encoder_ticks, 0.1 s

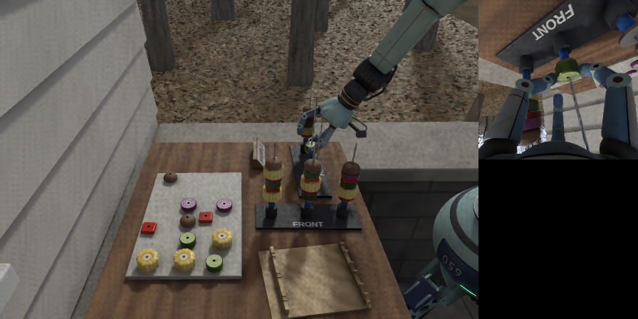R joints 74 19 127 85 28 -154, 186 -446 95, 43 -31 -85, 90 15 40, 44, tips 0 -9 147, 37 22 146, -33 19 147. Torso joints 211. Base. Camera 724 314 656, -31 -76 -57, -92 38 -1
2892,2269,3493,3014,2364,298,44,0,-9,147,37,22,146,-33,19,147,211,0,0,2048

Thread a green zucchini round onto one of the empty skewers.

2892,2268,3493,3013,2364,299,47,0,-6,146,43,25,146,-33,19,147,211,0,0,2048
